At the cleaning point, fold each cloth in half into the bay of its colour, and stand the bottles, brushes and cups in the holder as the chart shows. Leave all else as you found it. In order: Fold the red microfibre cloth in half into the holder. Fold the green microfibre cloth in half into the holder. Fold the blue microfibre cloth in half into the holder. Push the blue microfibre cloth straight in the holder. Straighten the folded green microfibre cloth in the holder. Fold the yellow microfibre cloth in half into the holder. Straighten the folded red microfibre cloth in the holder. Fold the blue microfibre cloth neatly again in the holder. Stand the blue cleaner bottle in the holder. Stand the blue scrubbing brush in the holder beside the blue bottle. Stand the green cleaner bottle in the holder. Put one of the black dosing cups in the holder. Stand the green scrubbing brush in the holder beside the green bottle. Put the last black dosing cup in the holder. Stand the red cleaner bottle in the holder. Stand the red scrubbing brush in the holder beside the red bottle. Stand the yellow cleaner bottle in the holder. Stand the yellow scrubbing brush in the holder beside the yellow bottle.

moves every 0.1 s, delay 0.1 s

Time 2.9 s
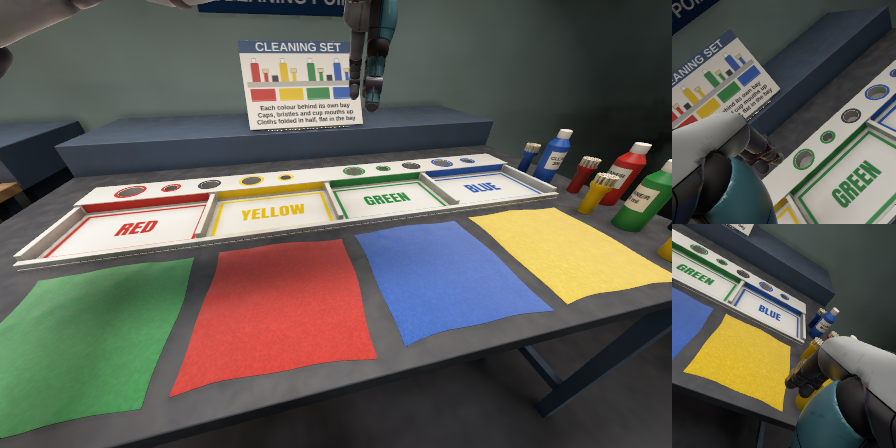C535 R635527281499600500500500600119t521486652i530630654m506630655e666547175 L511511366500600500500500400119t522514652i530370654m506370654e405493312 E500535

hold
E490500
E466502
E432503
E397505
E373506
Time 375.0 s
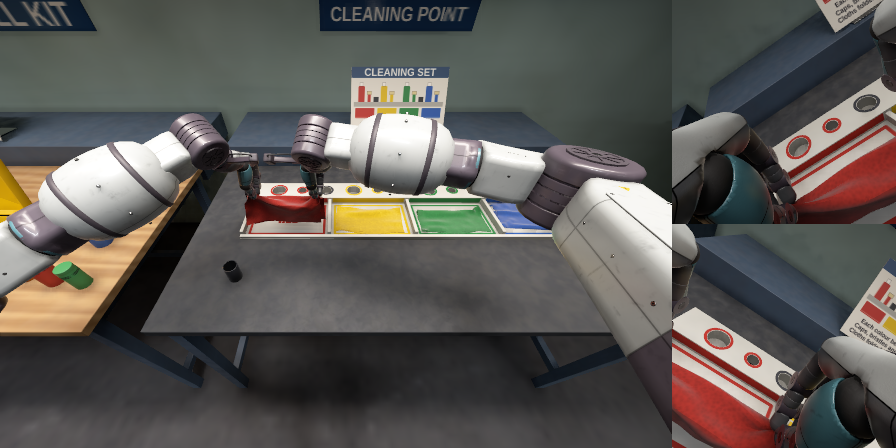C545 R483613393500600500500500600000t521555650i531566653m506567653e593557327 L436611394500600501499501400000t523449651i529430653m506429653e355578287 E500546

R510502470e516500493 L510502470e492499490
R510502471e515499494 L510503471e493501490
R507501476 L509501476
R506502482 L506501482
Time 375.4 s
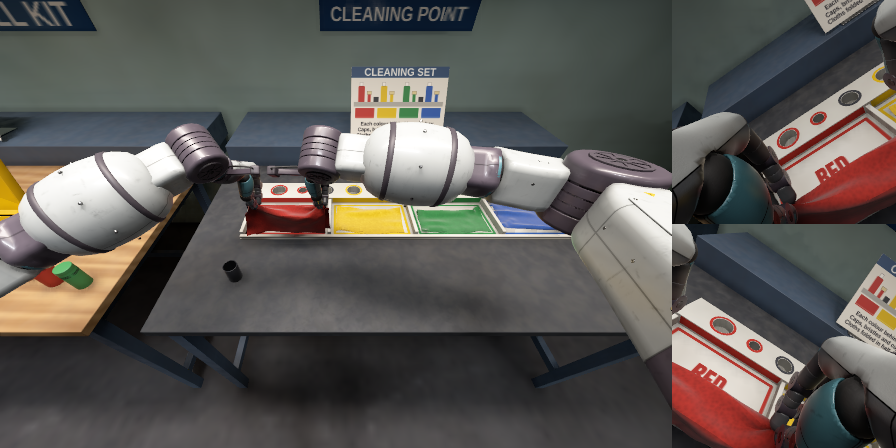C545 R487613381500600501500499600000t521555650i531566653m506567653e600557324 L440612382500600501499501400000t523449651i529430653m506429653e352577282 E500546

R503501491 L503501490
R501501497
hold
hold
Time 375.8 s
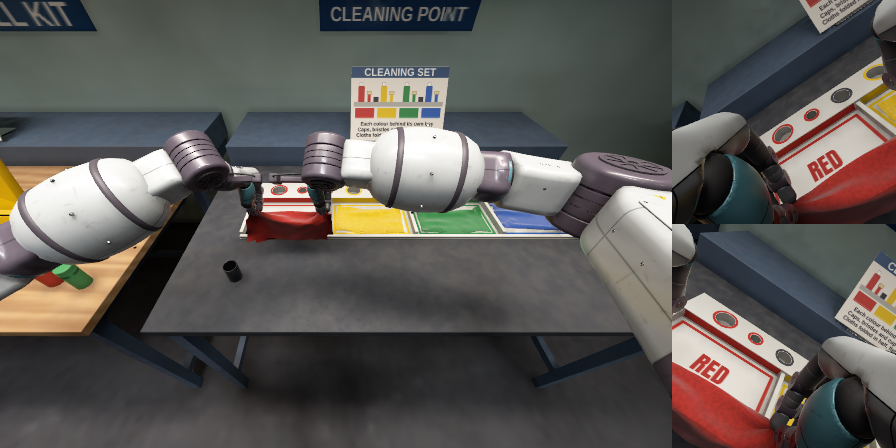C545 R488613376500600500500500600000t521555650i531566653m506567653e602558323 L441612377500600501499501400000t523449651i529430653m506429653e351577281 E500546

hold
hold
hold
hold
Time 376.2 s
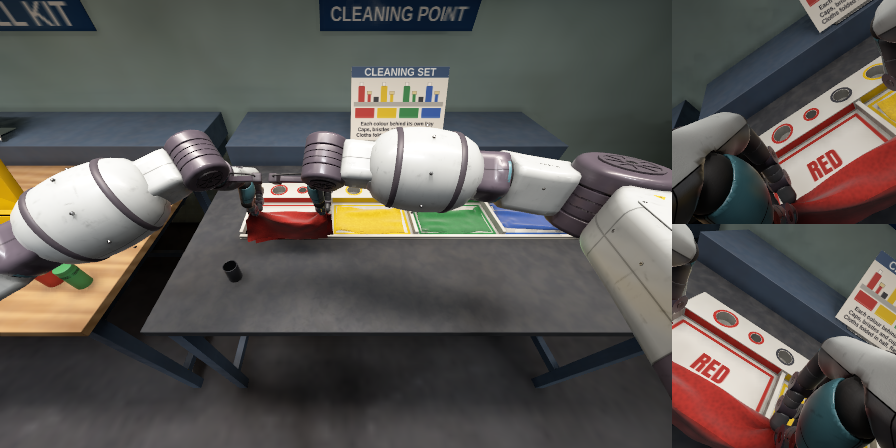C545 R488613376500600500500500600000t521555650i531566653m506567653e602558323 L441612377500600500499500400000t523449651i529430653m506429653e351577281 E500546

hold
hold
R498503498 L498503499
R496507496 L496507497
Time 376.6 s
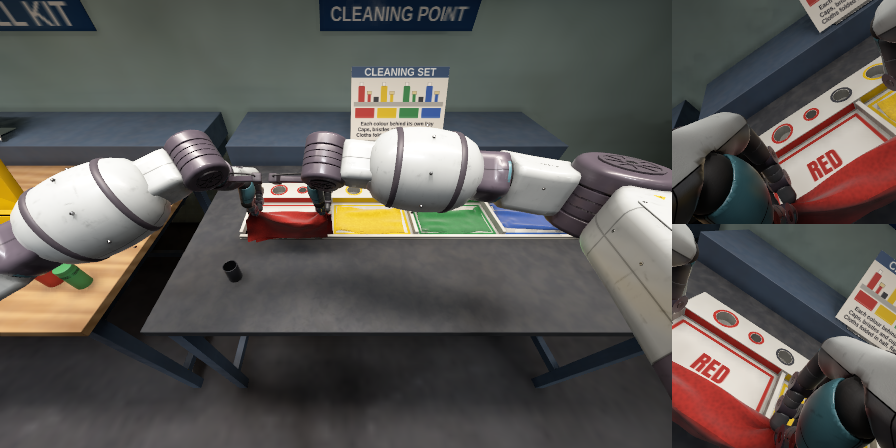C545 R488613376500600500500500600000t521555650i531566653m506567653e602558323 L441612377500600500499500400000t523449651i529430653m506429653e351577281 E500546

R494513494 L494513494
R492516494 L492516493
R491517496 L491518495499499500500
R490516499499501500500e491506503 L490518499
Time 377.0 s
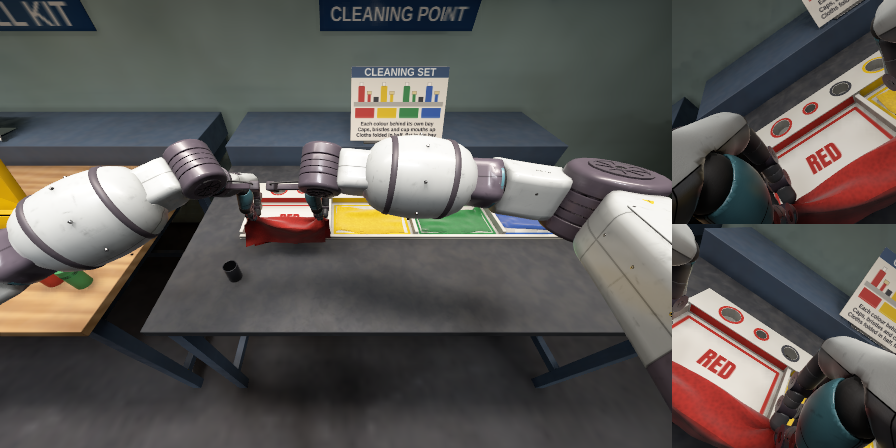C545 R486617374500600500500500600000t521555650i531566653m506567653e600561323 L439616375500600500499500400000t523449651i529430653m506429653e349578278 E500546

R491517503498501500500 L491517504498500500500
R491517507497500500500 L491516507497500499500
R492516511496500500500 L492515510496500499500
R493514514496500500500 L492514513496500500500
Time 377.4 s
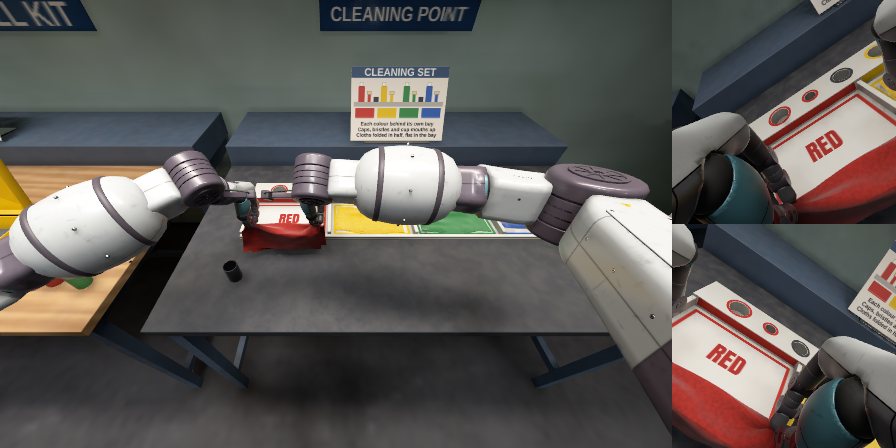C545 R482624375500600497501503600000t521555650i531566653m506567653e596564324 L436623376500600497500497400000t523449651i529430653m506429653e348579276 E500546

R493511516497500501500 L493512516496500500500
R493511517497500501500 L493511518497500500500e507500510
R495510518497500500500 L495510519497500500500
R496510519497500500500 L495509519497500500500
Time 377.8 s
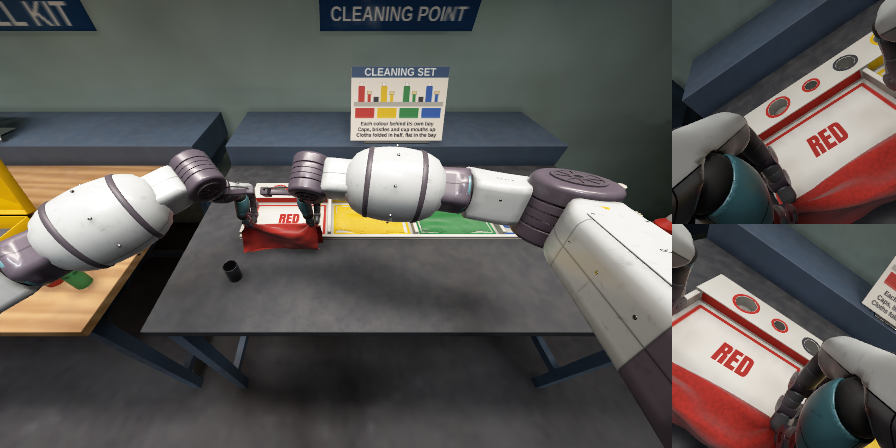C545 R479629380500600492501508600000t521555650i531566653m506567653e591566325 L433628382501600491500491400000t523449651i529430653m506429653e351581278 E500546

R496510519497500500500e490500504 L497510519497500500500i500510497
R498510520498500500500 L497510519498500500500
R499509520499500500500 L499510519
R500510519499500501500 L499510519499500500500
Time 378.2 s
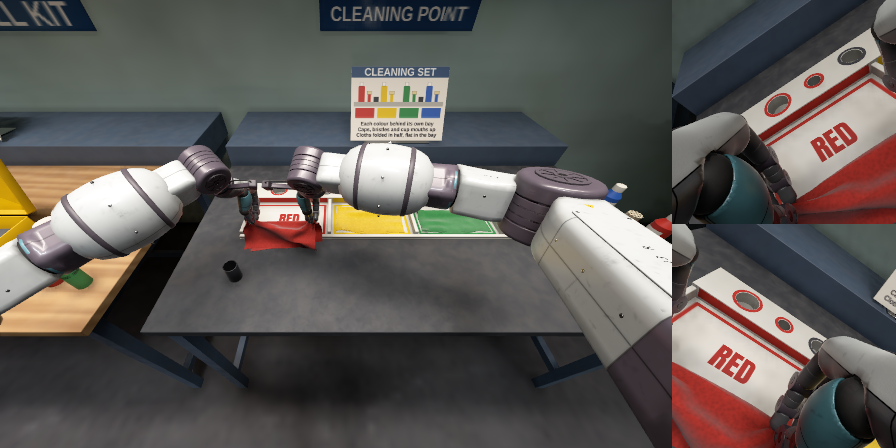C545 R478633388500599487501512599000t521555650i531566653m506567653e587566327 L431632389501599487499487401000t523449651i530430653m506429653e355582283 E500546

R500510518499500501500 L501510519t501486495i500510496
R500510519499500500500 L500510519499500501500m500505498
R500510519 L500510519
R499510519e491501502 L499511519
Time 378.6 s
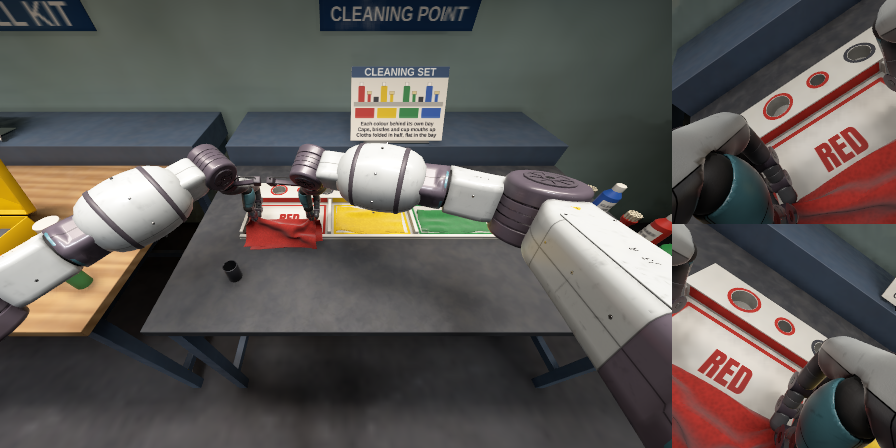C545 R478637396500599485501515599000t521555650i531566653m506567653e583568328 L431636397500599485499485401000t523449651i530431653m506429653e360584288 E500546

R500511518e492501501 L500511518501500500500
R500510519502500500500e492502501 L500511518502500500500
R500511518503500500500e493504500 L501510518503500500500
R500512518 L500512518
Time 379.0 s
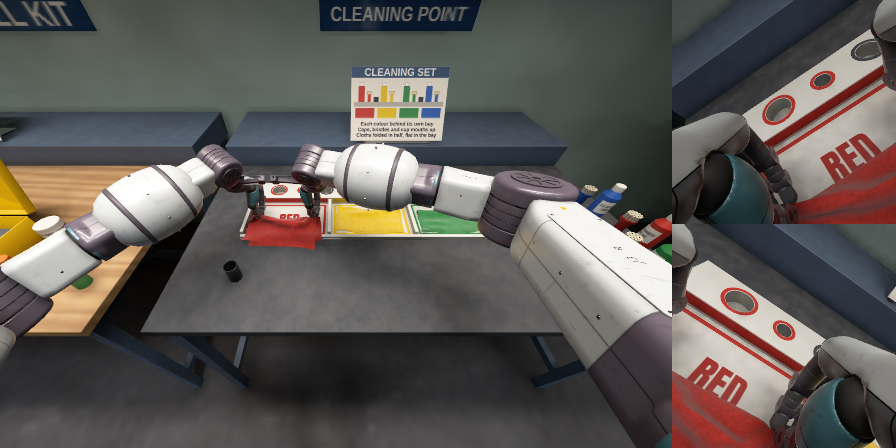C545 R478642403500599486501514599000t521555650i531566653m506567653e579569328 L431641405500599486499486401000t523449651i530430653m506429653e364586292 E500546

R500511518502500500500 L500510518502500500500
R500511518502500501500 L500511518502500500500
R500511518503500501500 L500511518503500500500
R500510517503500500500 L500510518503500500500e508502507
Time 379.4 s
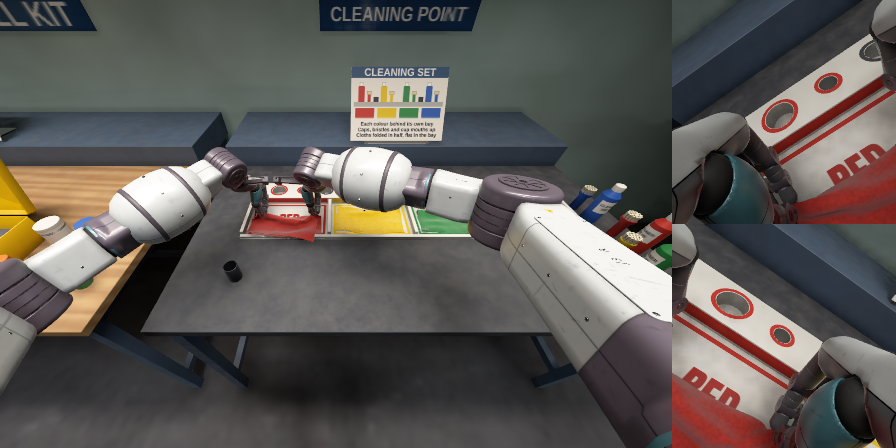C545 R478646411500599488501512599000t521555650i531566653m506567653e575571329 L431645412500599488499488401000t523449651i530430653m506429653e369588295 E500546

R500508514503500500500 L500508515503500500500
R500506511m500497499 L499505511
R501502506502500500500 L500503506502500500500
R500500502 Li499511496
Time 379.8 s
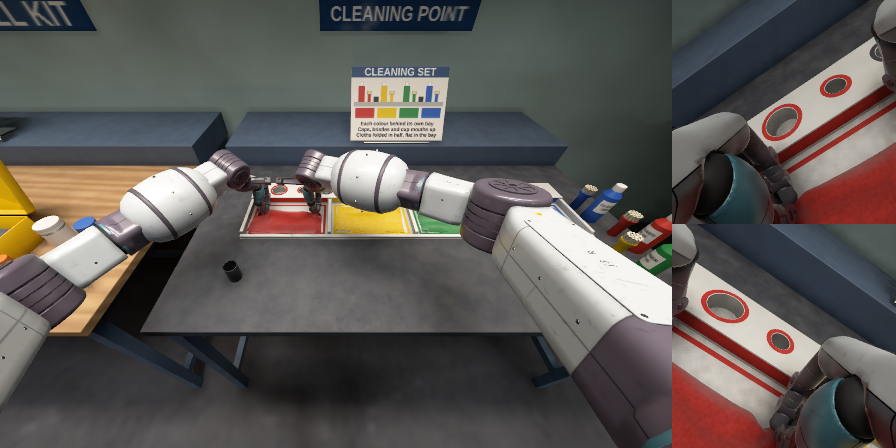C545 R478649417500600491501509600000t521555650i531566653m506567653e573573329 L431648418500600491499491400000t523449651i530430653m506429654e372589298 E500546

hold
hold
hold
R500501501
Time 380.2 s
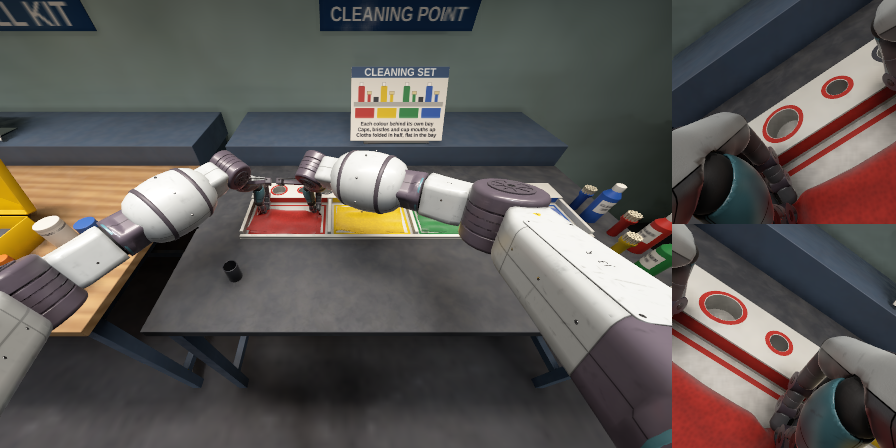C545 R478649417500600492501508600000t521555650i531566653m506567653e572573329 L431649419500600492499492400000t523449651i530430654m506429654e372589298 E500546

R501501502501500500500 L501500501501500500500
R501500503 L502500502502500500500
R502500504502500500500 L502501503502500500500
R501500505503501500500e501497500 L502501504503500500500
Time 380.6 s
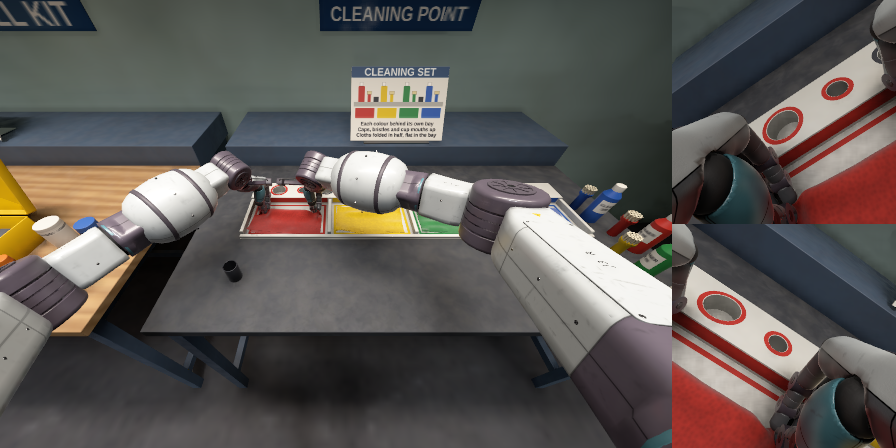C545 R478650418500600493501507600000t521555650i531566653m506567653e572573329 L432649419500600494499494400000t523449651i530430654m506429654e372589298 E500546

R502502505503501500500 L502501505503500500500
R501501505503500500500 L502501504503500500500
R502501504 L501501503
R501500503502500500500
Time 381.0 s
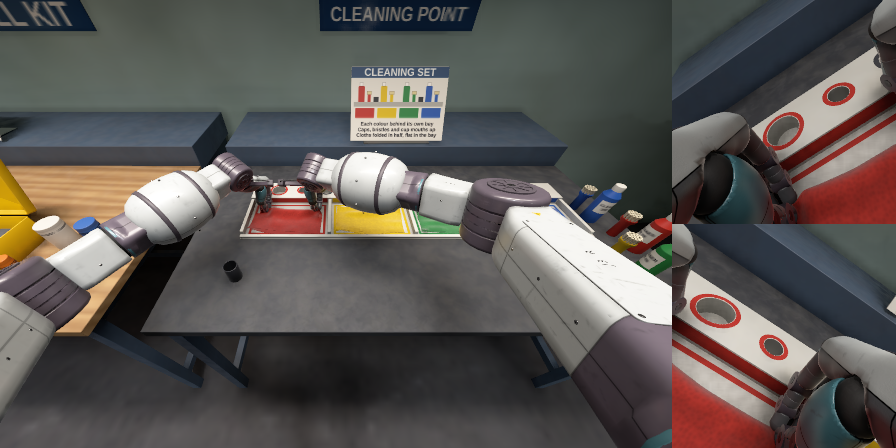C545 R479650420500600497501503600000t521555650i531566653m506567653e572573329 L432649421500600497499497400000t523449651i530430654m506429654e373590298 E500546

L500500501501500500500
hold
hold
hold
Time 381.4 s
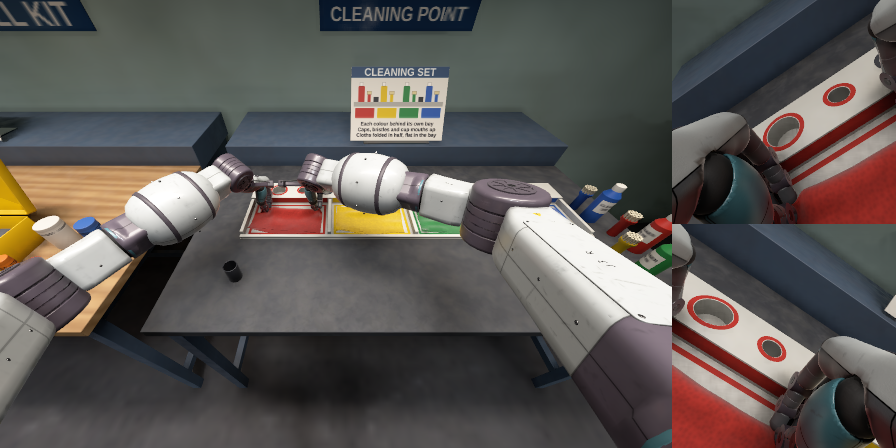C545 R479650421500600498501502600000t521555650i531566653m506567653e573573329 L432649421500600498499498400000t523449651i530430654m506429654e373590298 E500546

Rt502509497i499492497m501498499 Lt500487495i499509496
R500500499t502500500i499498499m500502500 Lt499496499i500504499m500501500
Rt501490503i499505501m500506501 Lt499506501i500498500m500498500
Rt501487503i499507501m500507501 L500500499t499509502i500496501m500497501
Rm500505502 Lt499510502i500495501m500497500
Rt500494501i500504501 Lt499506501
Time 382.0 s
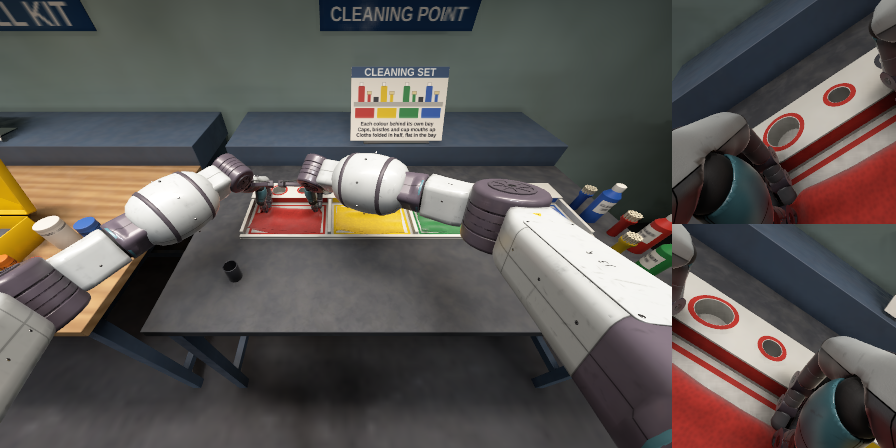C545 R479650421500600498501502600003t522548652i530570654m506572654e573573329 L432649421500600498499498400004t522453652i530429654m505428654e372590297 E500546

Rt500496501i500503501m500503501 Lt500505500i500496500m500497500
R500500499t500497500i500503500m500504500 Lt500502500
R500499499t500497500i500503500m500505500 L500499499t500503500i500497500m500497500
R500499499t500497500i500503500m500506500 L500498499m500496500
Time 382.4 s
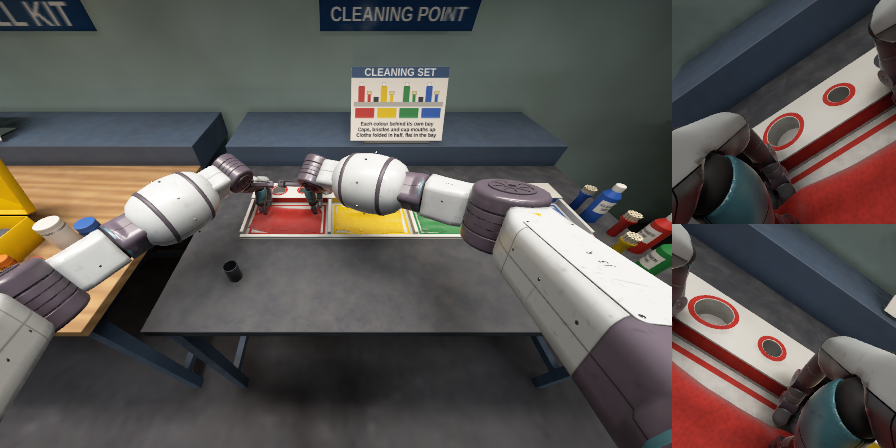C545 R479650420500600498501502600014t522541653i530575655m506575654e573573329 L432649421500600498499498400015t521460653i530424654m505425654e372590297 E500546

hold
R500499500m500504500 Li500499500
Rm500504501 Lm500499501
hold
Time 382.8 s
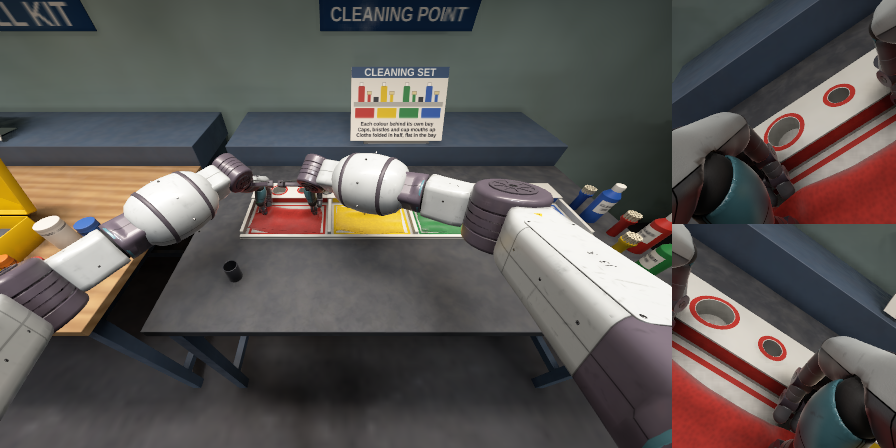C545 R479650420500600498501502600019t521538653i530578655m506578654e573573329 L432648421500600498499498400019t521462653i530422654m505422654e372590297 E500546

R501501501
R501500501 L500500500m501500500
R501495503499500500500 L500495502
R501489504m500502501 L500488503
R500480504 L500480504
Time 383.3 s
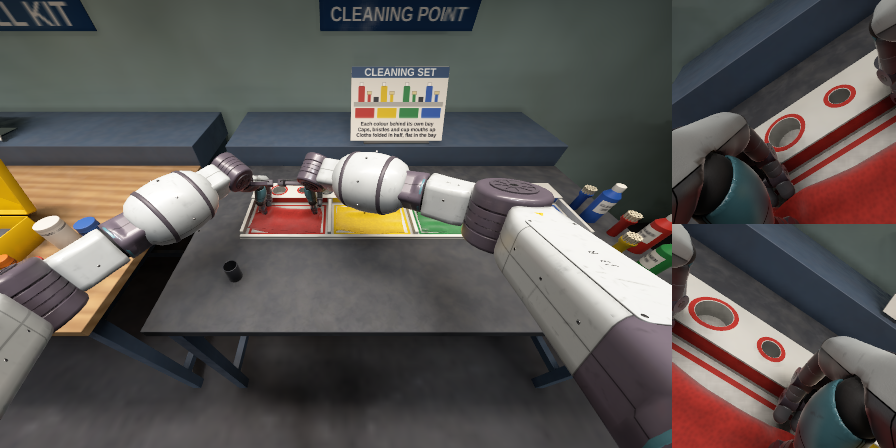C545 R479648420500600498501502600020t521538653i530578655m506579654e573573329 L432647421500600498499498400020t521462653i530422654m506422655e372590297 E500546

R500476502501499500500m500500501 L500475501501500500500m499500500
R500474497m500498500e508486502 L500473496
R501476491501500500500e511486501 L500475491501500500500
R500477484 L499479484
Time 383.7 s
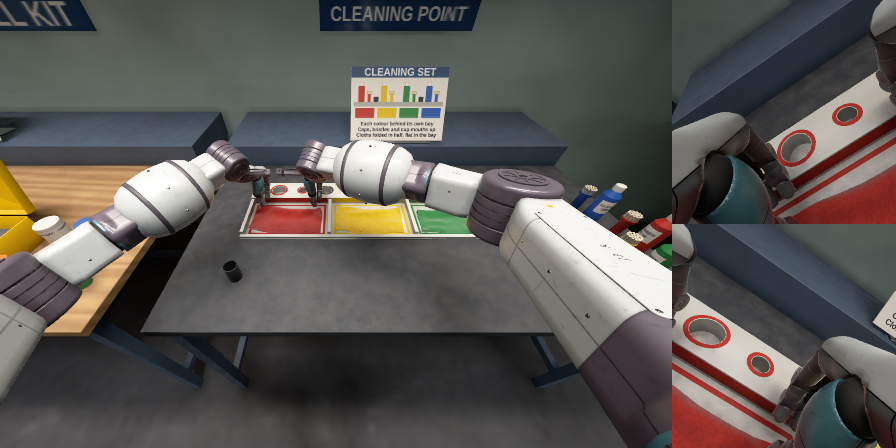C545 R479639420500600499500501600020t521538653i530578655m506580655e575569330 L432638421500600499499499400020t521462653i530422654m506422654e371587298 E500546

R500481479 L499481480
R500483477 L500483476e483491488
R500483477 L500483476500500500500
R500482476 L500483475
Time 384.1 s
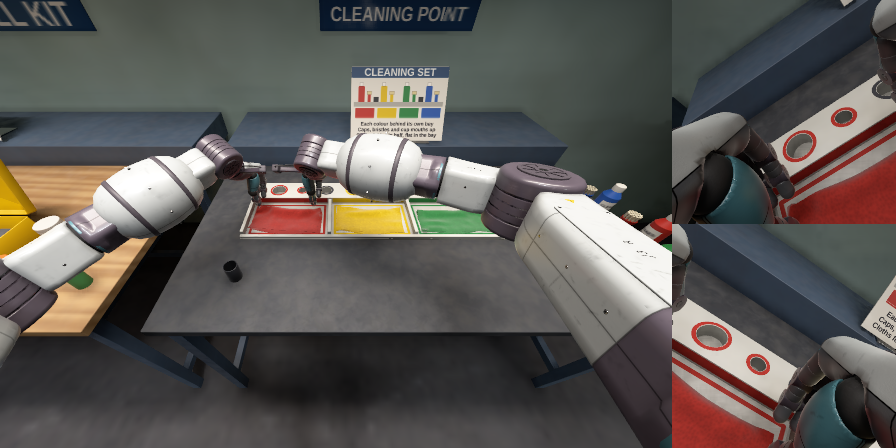C545 R480631412500600500501500600020t521538653i530578655m506579655e580565329 L432630413500600500499500400020t521462653i530422654m505422654e365585294 E500546

R500483476e512491499 L500485475
R500486480 L500487479
R500490485 L500490485
R500496492 L500494493
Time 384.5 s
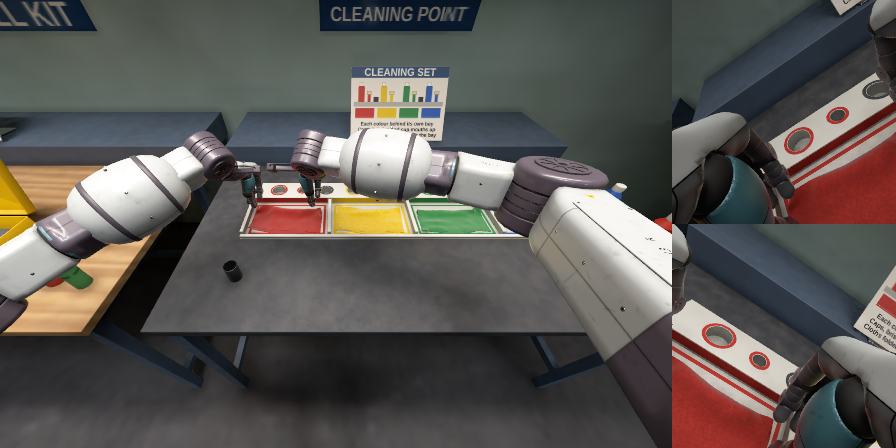C545 R479625404500600500501500600020t521538653i530578655m506579655e585562329 L432624404500600501499501400020t521462653i530422654m505422654e359582289 E500546

hold
hold
hold
L500500500
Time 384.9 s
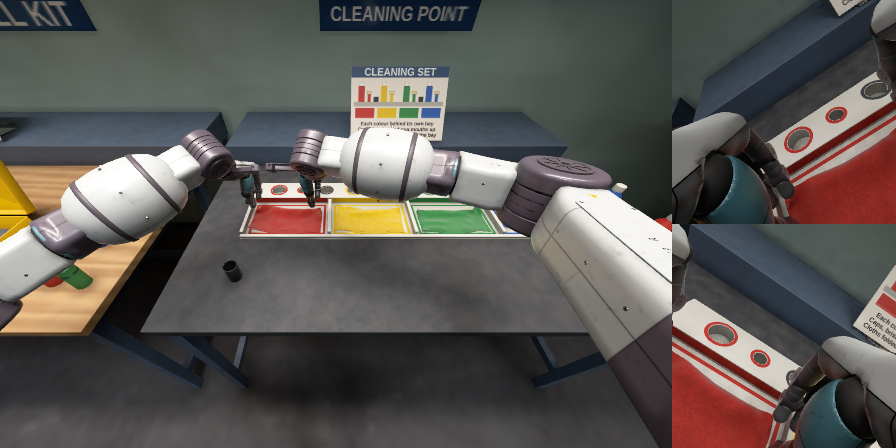C545 R479624402500600499501501600020t521538653i530578655m506579655e586562328 L432623402500600500499500400020t521462653i530422654m505422654e358581288 E500546

hold
B500498500
B500496500
B500493500
